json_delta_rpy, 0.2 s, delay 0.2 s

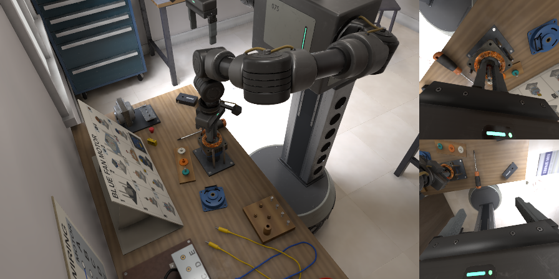R 356 -149 375, 0 0 -100, 0 -100 0, 110. L 457 45 119, 0 0 -100, 87 48 0, 15. Base. Camera 819 681 895, -33 -59 -74, -85 53 -5

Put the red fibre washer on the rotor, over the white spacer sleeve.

{"left": {"grip": 0.27}}
